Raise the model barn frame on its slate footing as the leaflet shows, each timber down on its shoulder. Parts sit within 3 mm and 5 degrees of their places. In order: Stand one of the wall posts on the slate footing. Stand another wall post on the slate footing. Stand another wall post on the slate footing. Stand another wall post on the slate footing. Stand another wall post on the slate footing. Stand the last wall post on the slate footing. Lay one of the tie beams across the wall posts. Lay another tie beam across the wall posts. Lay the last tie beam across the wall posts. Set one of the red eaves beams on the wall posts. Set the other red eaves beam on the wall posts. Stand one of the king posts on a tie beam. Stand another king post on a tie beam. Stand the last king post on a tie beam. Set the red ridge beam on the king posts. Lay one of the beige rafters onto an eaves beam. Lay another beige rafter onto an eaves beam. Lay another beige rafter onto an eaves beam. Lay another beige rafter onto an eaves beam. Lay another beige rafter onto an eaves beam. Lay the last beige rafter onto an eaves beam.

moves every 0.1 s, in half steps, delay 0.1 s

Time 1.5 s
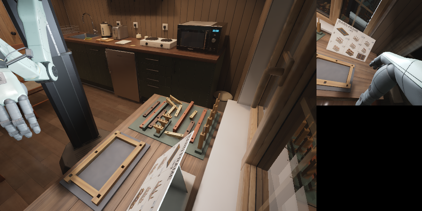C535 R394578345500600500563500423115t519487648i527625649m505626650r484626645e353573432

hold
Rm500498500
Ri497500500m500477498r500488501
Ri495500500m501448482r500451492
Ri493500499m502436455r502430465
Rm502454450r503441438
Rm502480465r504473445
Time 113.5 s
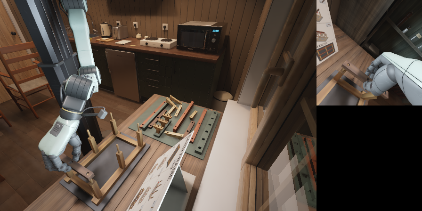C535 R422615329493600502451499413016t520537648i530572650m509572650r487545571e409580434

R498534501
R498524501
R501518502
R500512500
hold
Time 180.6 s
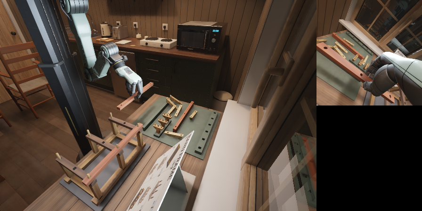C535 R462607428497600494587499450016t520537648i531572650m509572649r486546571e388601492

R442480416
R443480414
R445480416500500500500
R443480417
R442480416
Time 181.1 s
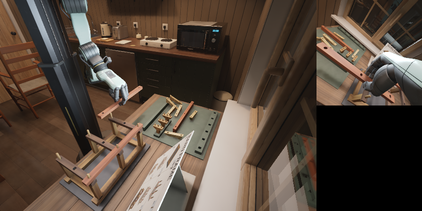C535 R448602407498600494587499451016t520537648i531572650m509572649r486546571e393600481

R442482416
R442482416
R443486417500500500500
R443490414
R442498416
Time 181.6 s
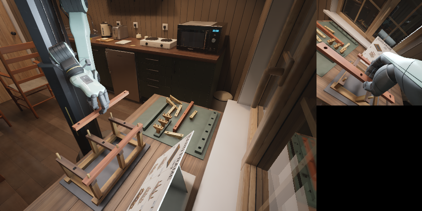C535 R431598384498600494587499451016t520537648i531572650m509572649r486546571e393596462

R443508417
R455528434500500500500
R470544455
R483544477
R496534495
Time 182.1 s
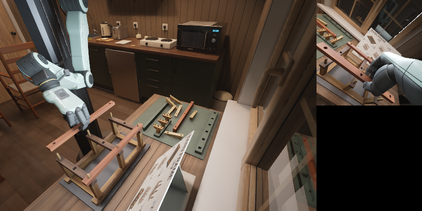C535 R417604363499600495587499451016t520537648i531572650m509572649r486546571e389592450

R501520502
hold
hold
hold
hold
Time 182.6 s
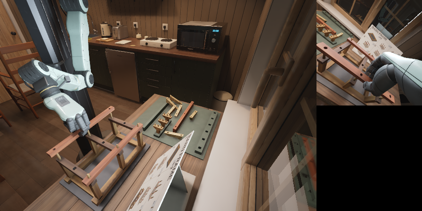C535 R417608363498600495587499451016t520537648i531572650m509572649r486546571e389592452

hold
hold
R500504500
R500508500
R500512500
R501512502
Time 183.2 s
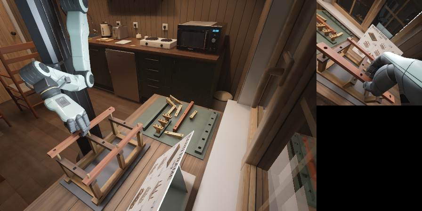C535 R417609363498600494587499451016t520537648i531572650m509572649r486546571e389593453

R501510502
R500506500
hold
hold
R500500500
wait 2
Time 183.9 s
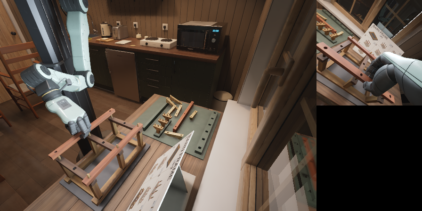C535 R418611363498600494587499451016t520537648i531572650m509572649r486546571e389593453

hold
R498510501
R498522501
R501528502
R501526502
R500520500
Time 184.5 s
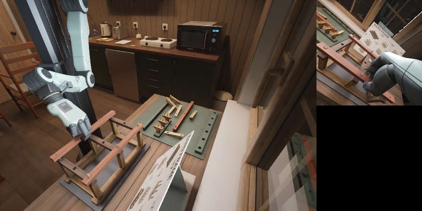C535 R418616363498600495587499451016t520537648i531572650m509572649r486546571e389594456

R500512500
R500506500
hold
hold
Rt501516495i499492497m499492497
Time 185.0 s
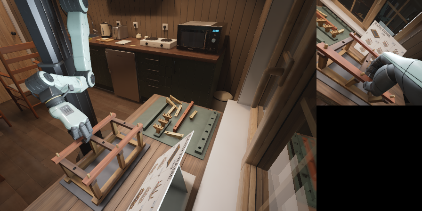C535 R417618363498600494587499451016t520537648i531571650m509572649r486546571e389594456

R500502500t500501500i500499500m500499500
Rt500499500i500501500m500501500
hold
Rt500500499i500501500m500501500
Ri500501500m500501500
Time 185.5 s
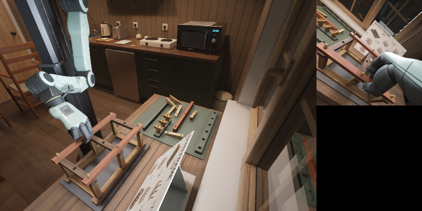C535 R417618363498600494587499451021t520534648i531573650m509573650r486546571e389594456

Rt500496500i500506500m500505500
R500498500t500493501i500510500m500510500r500501505
R500492500i500508500
R500488500t500498500m499505500r500501505
R500484500t500501500r500502505
R500484500
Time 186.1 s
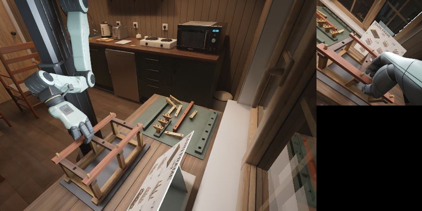C535 R417617363498600495587499451036t520528649i531583650m508583650r486547576e389594455

R500490500
hold
hold
R501498502
R500490500e500490500
R498474501e500472500
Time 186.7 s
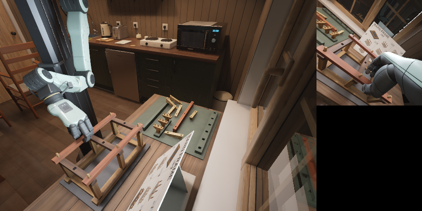C535 R418615363498600495587499451035t520529649i531583650m508583650r486548579e389593455

R498458501e500460500
R500452500e500458497
R500452500e500458497
R500456500e500458500
R500470500e501460504
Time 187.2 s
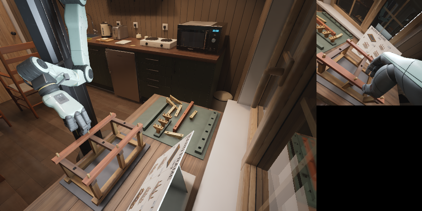C535 R417603363498600494587499451035t520529649i531583650m508583650r486548579e389581454

R500488500e500476506
hold
hold
hold
hold
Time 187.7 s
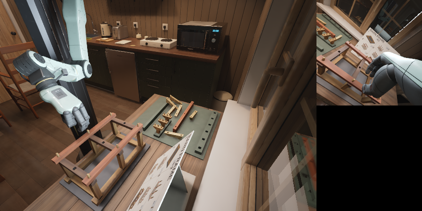C535 R417600363498600495587499451035t520529649i531583650m508583650r486548579e389578455

R510488505500502500500
R520478512500504500500
R542480522500512500500
R561490532500522500500
R569498536500530500500
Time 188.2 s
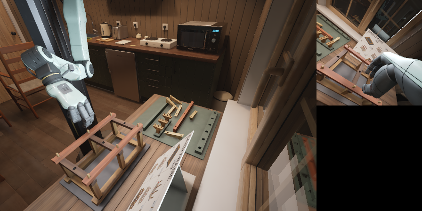C535 R424597366498600495583499445035t520529649i531583650m508583650r486548579e390579457

R568504537502534499500
R565508537500536497500
R565510534500536497500
R565512534499536498500
R565514534500536500500
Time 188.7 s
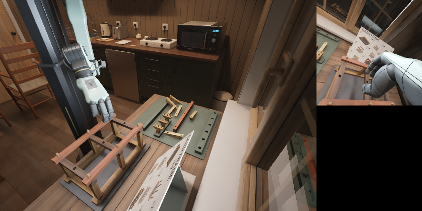C535 R444599377497600496558498419035t520529649i531583650m508583650r486548579e397583471

R565514534502536499500
R565514534500536497500
R565514534499536498500
R565514534499536498500
R565516534500536497500
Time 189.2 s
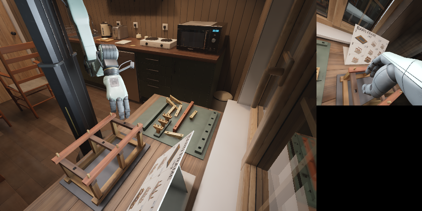C535 R462603387497600497526498404035t520529649i531583650m508583650r486548579e402583476

R564518532500536497500
R564518532500536497500
R562522534500536497500
R562526534500536500500
R561528532500536500500
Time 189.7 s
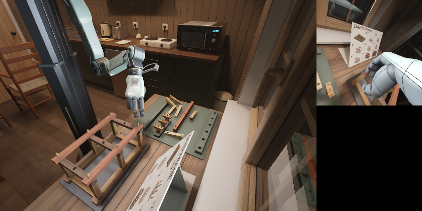C535 R480609396498600497492497400035t520529649i531583650m508583650r486548579e413581475

R558532532500536497500
R556538529500536497500
R550546526499536498500
R543554524499534498500
R534564519500528500500
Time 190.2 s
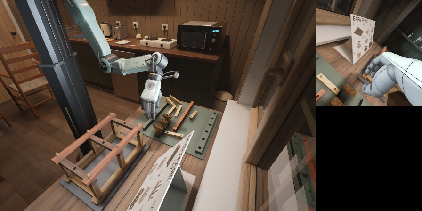C535 R494621403498600497459496409035t520529649i531583650m508583650r486548579e428576473

R524568513502520499500
R514554507500510497500
R504534502
R497514500
R497504500
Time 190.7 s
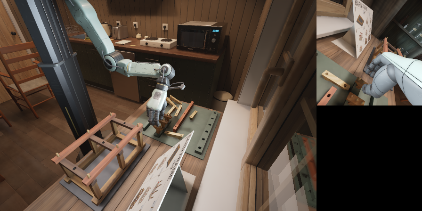C535 R498633405499600497450497413035t520529649i531583650m508583650r486548579e432573472

R500500500
hold
hold
hold
R500516500t500502500i500498500m500499500
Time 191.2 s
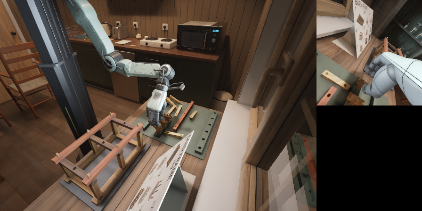C535 R498633405499600497450497413035t520529649i531583650m508583650r486548579e432573472

R500532500t500505500i500495500m500495500
R502540499
R502540499t500505500i500495500m500495500
R500532500t500504500i500495500m500495500
R498520501t500504500i500495500m500495500
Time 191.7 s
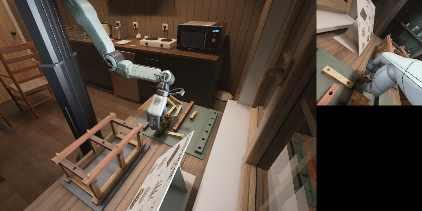C535 R498643405499600497450497413022t520535649i531576650m508577650r486548579e433573471

R498510501t500504500i500495500m500495500
Rt499504500i500495500m500495500
Rt499500500i500495500m500495500
Rt500508498i499497499m500497499r500500499
Rt502517494i498494497m500494496r500500497
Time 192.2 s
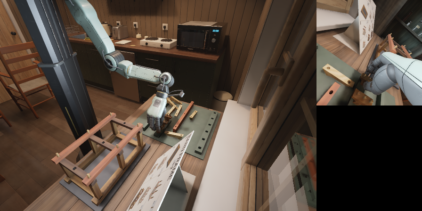C535 R498644405499600497450497413015t519537649i531570650m508571650r486548579e433573471

R500500500t503525491i498491496m499492495r500500496
R500492500t502522492m499491495
R500484500t502521493i498488496m499489496r500500497
R500476500r500500497
R500472500r500501497
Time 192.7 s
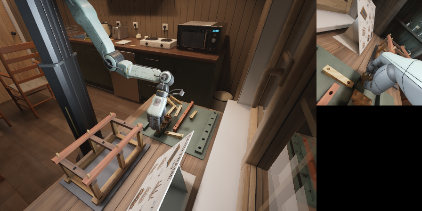C535 R498641405499600497450497413012t520540648i531572650m508572650r486548574e433573471

R500474500r500501497
R500480500
R500488500m500490495r500501497
hold
hold
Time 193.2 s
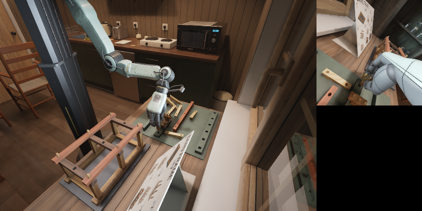C535 R498636405499600497450497413012t520540648i531571650m508572650r486550570e433573472

Rr500501498
Rr500497500
Rr500497501
hold
Rr500498502
hold
Rr500498501
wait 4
R500484500
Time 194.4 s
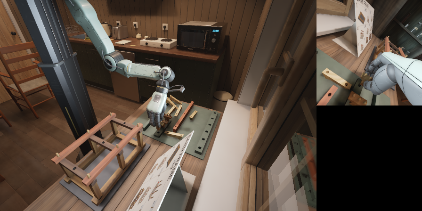C535 R498636405499600497450497413012t520540648i531571650m508572649r486545571e433573472

R499466498
R496442495
R491424492
R484410484
R478406477
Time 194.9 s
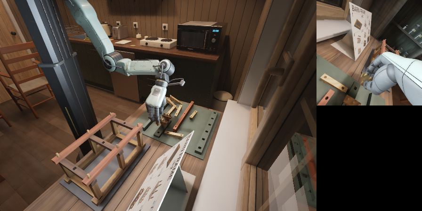C535 R497622404499600497450497413012t520540648i531571650m508572649r486545571e431574471

R468410465
R456420454501498502500
R445432444
R437446438
R433460433
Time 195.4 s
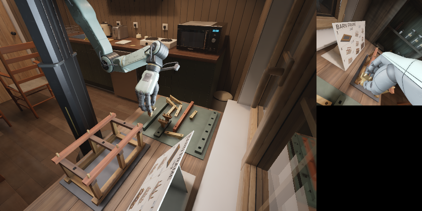C535 R485600392499600498451498413012t520540648i531571650m508572649r486545571e428573465

R431474430
R428484427
R427490426500500500500
R427494426
R427494426
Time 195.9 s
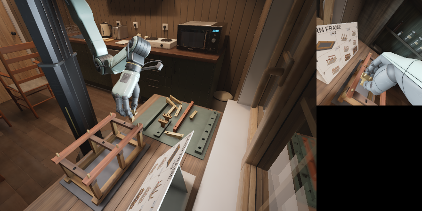C535 R465594372499600499451498413012t520540648i531571650m508572649r486545571e422573457

R425496427
R425496427
R428496427
R427498426499500498500
R427502426
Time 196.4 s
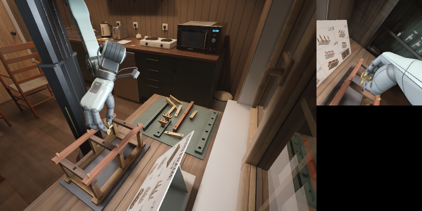C535 R445593351499600499451499413012t520540648i531571650m508572649r486545571e415571447

R427508428
R428516430
R432526432
R448542447
R466552466
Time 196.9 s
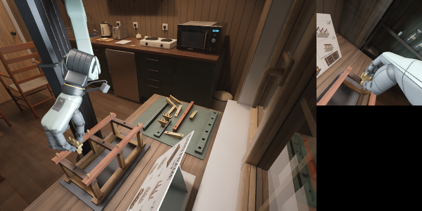C535 R425598332500600499451499413012t520540648i531571650m508572649r486545571e408568438

R484548484
R497534497
R503518503
hold
hold
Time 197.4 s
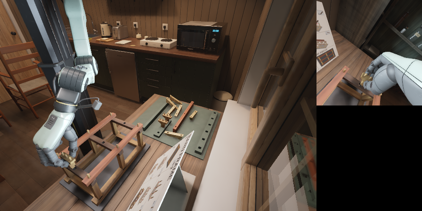C535 R422607329499600499451498413012t520540648i531571650m508572649r486545571e406568438

hold
hold
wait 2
R500502500
R503506500
R503508500
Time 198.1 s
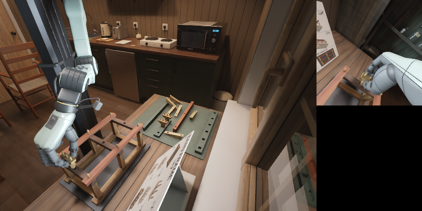C535 R422608329499600498451498413012t520540648i531571650m508572649r486545571e407568438

R503510500
R500510500
R500510500
R500512500
R500512500
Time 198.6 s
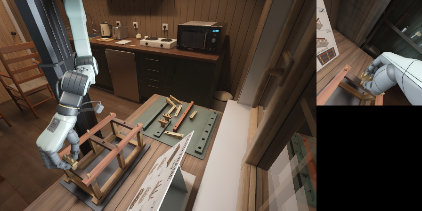C535 R422611329499600498451498413012t520540648i531571650m508572649r486545571e407569439

R500510500
R500510500
R500508500
R500500500
hold
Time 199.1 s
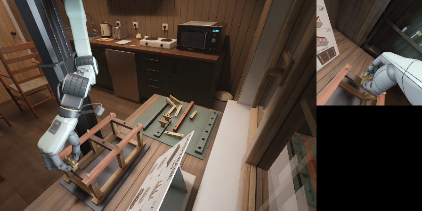C535 R422612329500600498451498413012t520540648i531571650m508572649r486545571e406569439

hold
hold
hold
hold
R500500500t502518494i498490497m499491496
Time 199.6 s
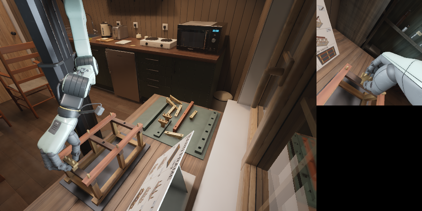C535 R422612329499600498451498413012t520540648i531571650m508572649r486545571e406569439

R500498500t501508498i499496499m500496499
Rt500499500i500501500m501500500
Rm500501500
hold
Rt500500499i500501500m500501500
Rt500498500i500502500m500502500
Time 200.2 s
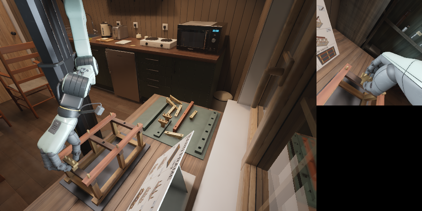C535 R422612329499600498451498413017t520538648i531573650m508573650r486545571e406569439

R500498500t500494500i500508500m500507500r500501502
R500492500t500491501i500509500m500509500r500502505
R501482502t500494500r500501505
R503470503t500497500r500502505
R506460508r500502504
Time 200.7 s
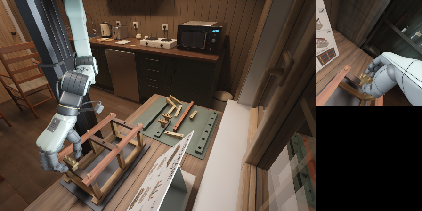C535 R423608329499600498451498413034t520530648i531583650m508583650r486547576e407568438

R523450525
R541450546r500501502
R557464564
R568482574
R573496577
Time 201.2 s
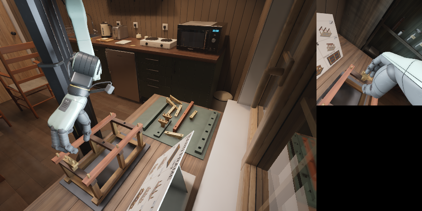C535 R435598342500600498451498413034t520529648i531583650m508583650r486549580e411571445

R572504576
R570512577
R571514578501502502500
R571516578
R572516576
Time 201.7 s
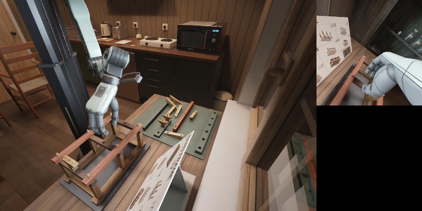C535 R454600363499600497450497413035t520529648i531583650m508583650r486549580e417575456

R570516577
R569516575
R569516575
R570516577
R572516576500500500500
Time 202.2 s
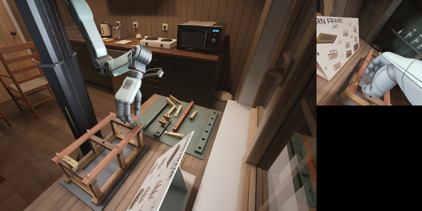C535 R473604384499600497450497413035t520529648i531583650m508583650r486549580e422576465

R572516576
R569520575
R568526574
R568532571
R565540568
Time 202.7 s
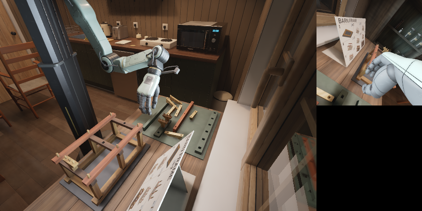C535 R493611404498600497450496413035t520529648i531583650m508583650r486549580e430574472

R557554562
R551566554
R535570538
R519568523
R508552509
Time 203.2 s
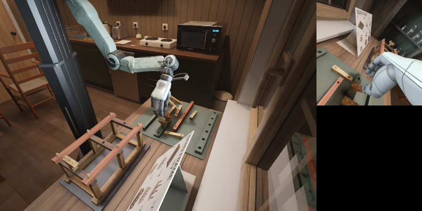C535 R504628417498600497450497413035t520529648i531583650m508583650r486549580e436572476

R501532502
R500516500500500500500
hold
hold
hold
hold
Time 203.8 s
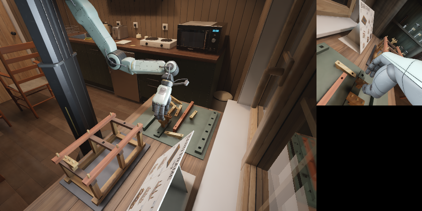C535 R505633417498600497450497413035t520529648i531583650m508583650r486549580e436572476

R499516498t500503500i500496500m500496500
R500532497500500497500t500504500i500494500m500495500
R502540499t500504500i500494500m500495500
R500540500t500504500i500494500m500495500
R500532500t500503500i500494500m500495500
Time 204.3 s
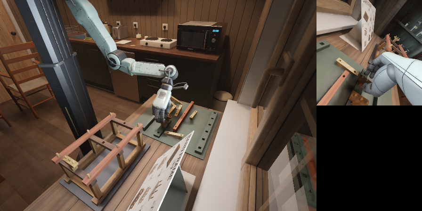C535 R505641417499600497450497413024t520534648i531576650m508577650r486549580e437572475

R500520500t500503500i500494500m500495500
R500510500t500503500i500494500m500495500
Rt500504500i500494500m500495500
Rt500499500i500499499m500498500
R498500501t500508498i499496498m499497498r500500499
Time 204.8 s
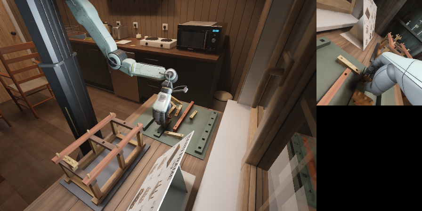C535 R505644417499600497450497413016t520535649i531569651m509571650r486549580e437571475

Rt501517495i498492497m499493496r500500496
Rt502524492i498489496m499491495
R500492500r500500496
R500484500i498488496m499490496r500500497
R500476500r500500497
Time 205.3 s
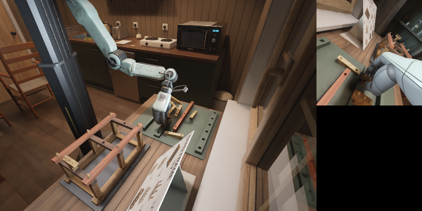C535 R505642417499600497450497413013t519538648i531569650m508570649r486549574e437572475

R500472500r500501497
R500474500
R500480500r500501497
R500488500
Rr500501497
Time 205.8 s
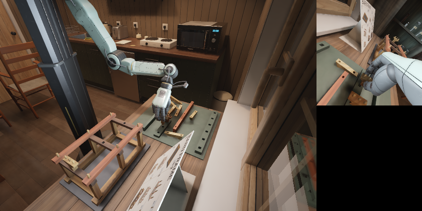C535 R505636417499600497450497413013t519538648i531569650m507570650r486550570e436572476

hold
hold
Rr500497501
hold
hold
Rr500498501
Rr500498501
Rr500498501
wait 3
R500484500
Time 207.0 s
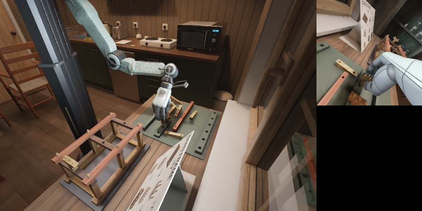C535 R505636417499600497450497413013t519538648i531569650m507570650r486545571e436572475

R499464498
R491440492
R483422486
R470414473500502500500
R455418459
